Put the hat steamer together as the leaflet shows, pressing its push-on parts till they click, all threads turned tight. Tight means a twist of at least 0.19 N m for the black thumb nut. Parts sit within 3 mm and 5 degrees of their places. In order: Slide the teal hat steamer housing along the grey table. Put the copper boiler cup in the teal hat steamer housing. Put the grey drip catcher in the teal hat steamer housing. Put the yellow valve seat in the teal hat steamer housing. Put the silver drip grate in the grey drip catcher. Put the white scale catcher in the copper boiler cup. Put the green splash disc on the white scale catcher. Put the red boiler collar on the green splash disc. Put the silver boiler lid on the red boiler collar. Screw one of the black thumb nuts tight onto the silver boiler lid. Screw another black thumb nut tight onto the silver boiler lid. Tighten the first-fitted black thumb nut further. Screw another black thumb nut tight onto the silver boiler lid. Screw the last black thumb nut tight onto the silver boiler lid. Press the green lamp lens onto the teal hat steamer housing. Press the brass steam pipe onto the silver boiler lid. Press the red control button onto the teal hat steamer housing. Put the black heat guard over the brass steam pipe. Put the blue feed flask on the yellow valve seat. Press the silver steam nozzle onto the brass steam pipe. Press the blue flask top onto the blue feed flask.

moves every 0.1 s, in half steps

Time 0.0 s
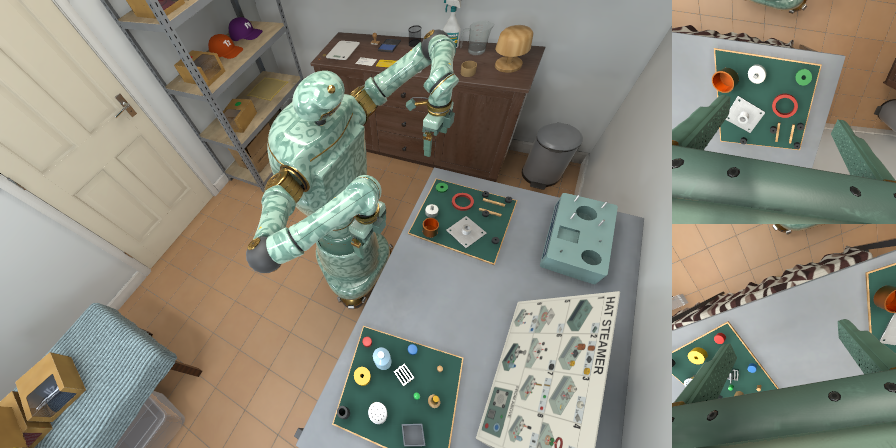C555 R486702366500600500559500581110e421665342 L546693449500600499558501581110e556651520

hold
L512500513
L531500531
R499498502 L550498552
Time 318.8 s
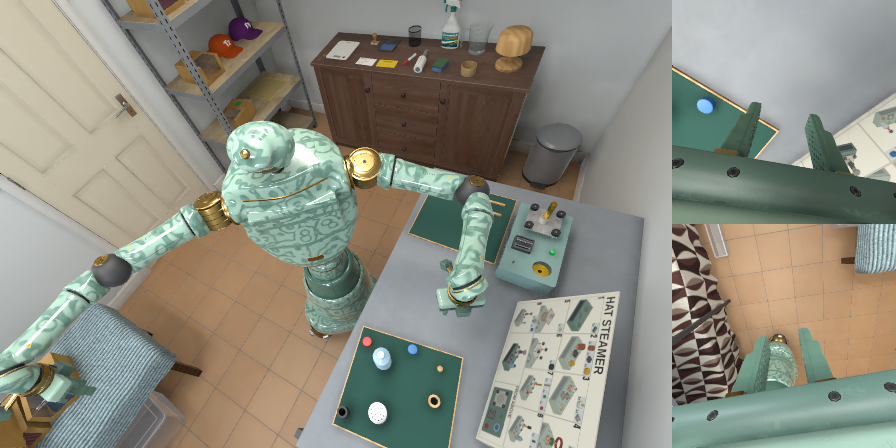C555 R287703276500600500409500542032e310664342 L538736320500600500600500506049e560689390

L401518474499472502500
L398518479499472502500
L399518484500472500500
L399518484500472500500
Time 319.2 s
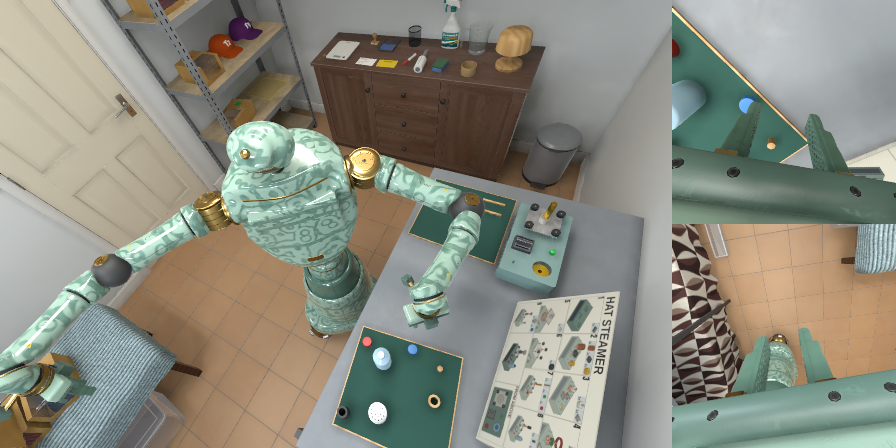C555 R287703276500600500409500542032e310664342 L515741316500600500596500528049e554691378

L399516484497472501500
L398516486497472501500
L400518487499472502500
L398518486499472502500
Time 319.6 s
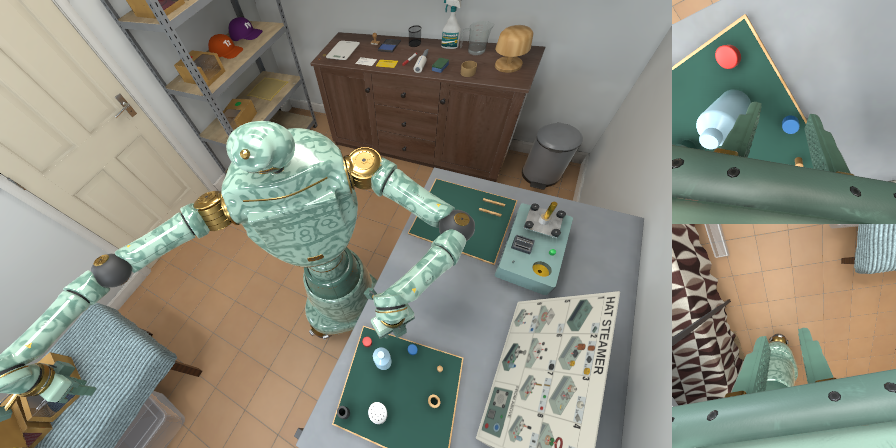C555 R287703276500600500409500542032e310664342 L493745312500600499588501547049e545693365

L398518486500474500500e438514444
L406520487500476500500
L425524490499478502500
L451532494499486502500
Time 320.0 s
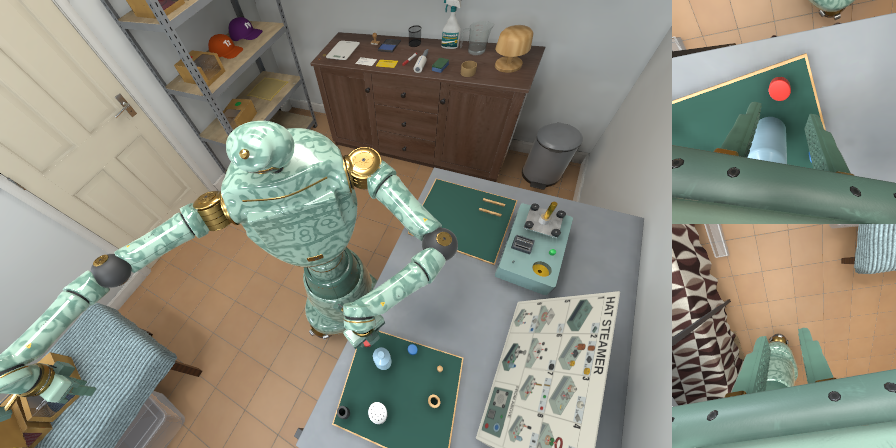C555 R287703276500600500409500542032e310664342 L474750309500600500578500562049e532695354

L477540498
L494532500
L499514502
hold
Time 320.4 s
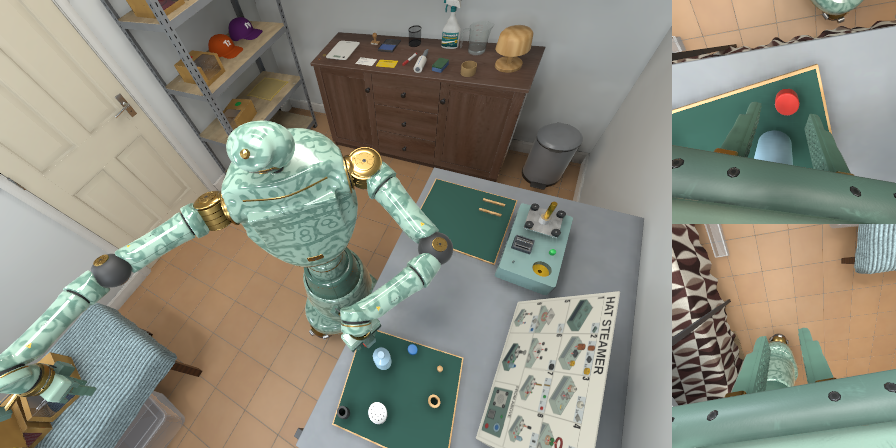C555 R287703276500600500409500542032e310664342 L473755309500600499578501563049e529699353

hold
L502500501
hold
L501510503500498500497
L502530505
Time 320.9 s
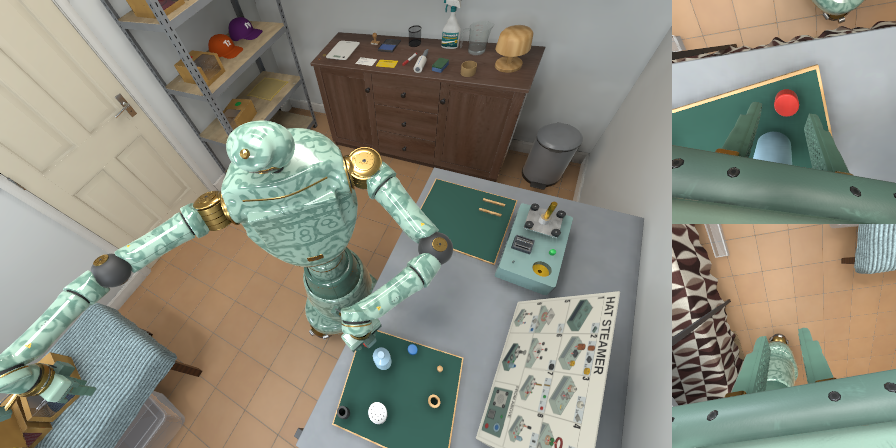C555 R287703276500600500409500542032e310664342 L473757309499600499577501563046e529700354

L504542506
L503540503
L501530503
L499516502
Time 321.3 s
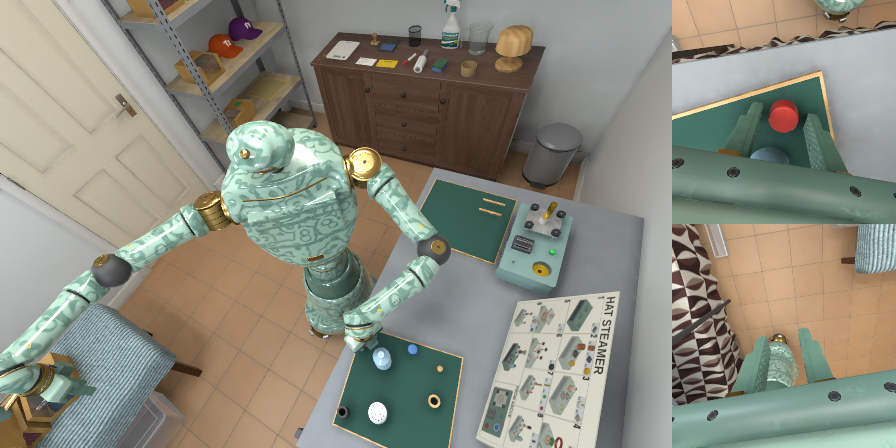C555 R287703276500600500409500542032e310664342 L473765309500600500577501563046e529704355

L500508500
L500502500
hold
L500498500498500499474
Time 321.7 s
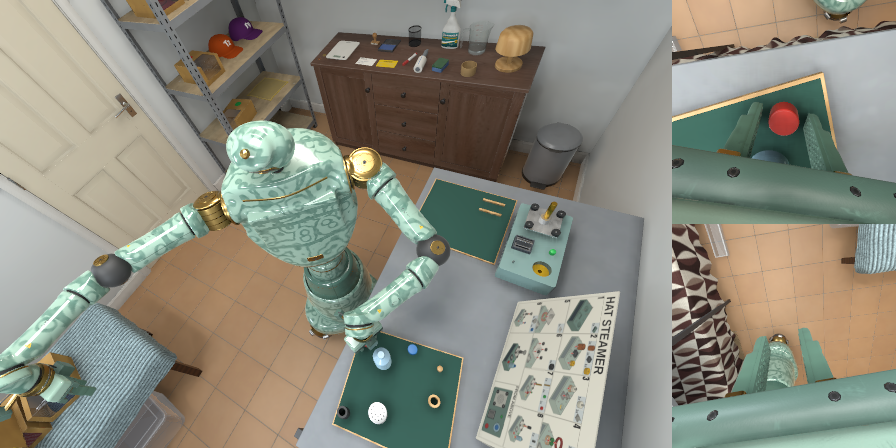C555 R287703276500600500409500542032e310664342 L473766309500600499577501563046e529705356

hold
L500500500500500500500
hold
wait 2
L503476503
